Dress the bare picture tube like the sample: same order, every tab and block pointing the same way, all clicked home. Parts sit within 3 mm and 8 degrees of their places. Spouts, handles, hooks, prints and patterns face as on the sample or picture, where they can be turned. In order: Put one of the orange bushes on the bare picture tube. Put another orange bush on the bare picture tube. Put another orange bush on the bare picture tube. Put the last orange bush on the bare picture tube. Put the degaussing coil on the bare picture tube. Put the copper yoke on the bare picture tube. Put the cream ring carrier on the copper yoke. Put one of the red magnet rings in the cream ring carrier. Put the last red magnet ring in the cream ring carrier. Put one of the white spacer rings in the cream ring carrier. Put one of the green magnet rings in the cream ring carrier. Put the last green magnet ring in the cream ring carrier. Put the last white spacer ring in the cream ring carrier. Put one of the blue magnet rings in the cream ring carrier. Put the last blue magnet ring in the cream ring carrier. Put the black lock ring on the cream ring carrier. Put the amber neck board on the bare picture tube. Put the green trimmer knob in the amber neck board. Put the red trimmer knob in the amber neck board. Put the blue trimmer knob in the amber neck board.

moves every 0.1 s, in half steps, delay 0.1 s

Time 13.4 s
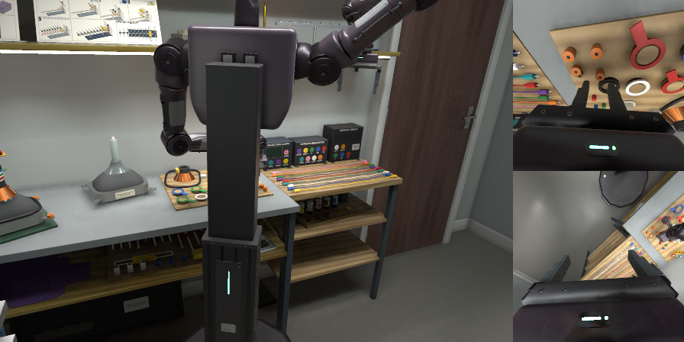C521 R589541562500600500405500532110e598466486 L498652619493594533402500479034e429587549

hold
hold
L496498496
hold
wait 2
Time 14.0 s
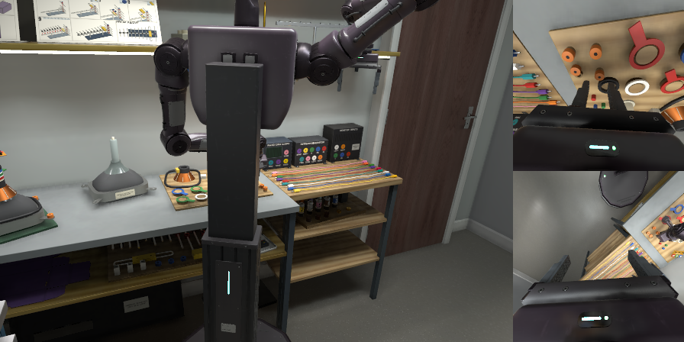C521 R589541562500600500405500532110e598466486 L498652619493594533402500479034e429587548

L496504498
L496512496
L496522496
L496528496
L496526498
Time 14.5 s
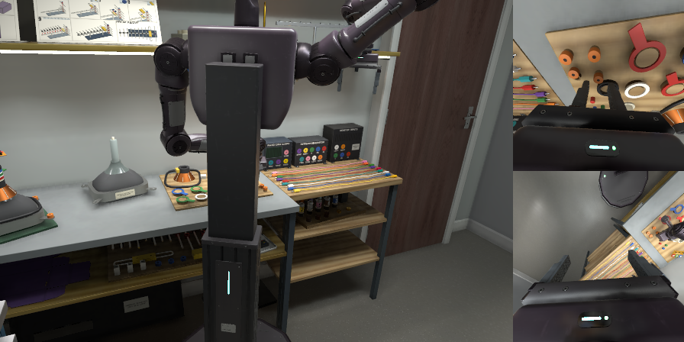C521 R589541562500600500405500532110e598466486 L498656619493594533402500479034e430587548

L498516498
L498506498
hold
hold
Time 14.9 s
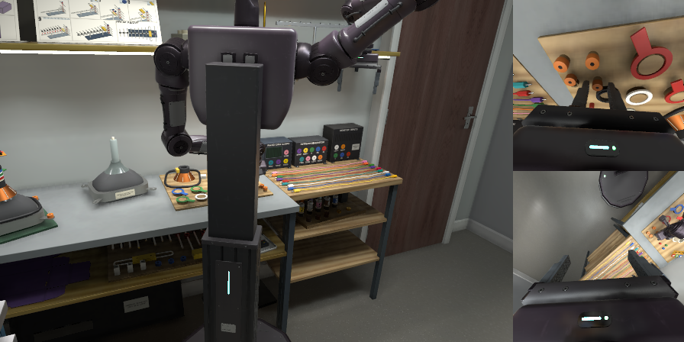C521 R589541562500600500405500532110e598466486 L497659619493594533402500479034e430587548

L498498498500500500466
hold
hold
hold
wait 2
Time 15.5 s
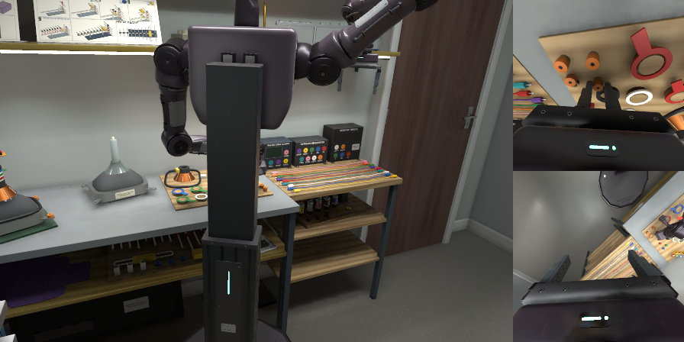C521 R589541562500600500405500532110e598466486 L498659618493594533402500479019e430587548

hold
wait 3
L496490498
L496478498
L492460497
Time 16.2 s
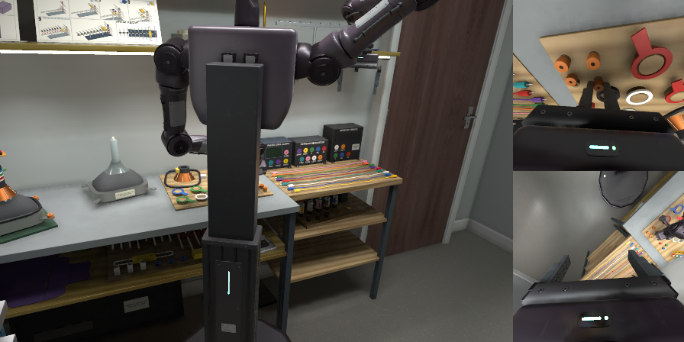C521 R589541562500600500405500532110e598466486 L498658618493594533402500479019e429587548

L485450494500498500500
L468458486500496500500
L445472476500494500500
L422484467500492500500
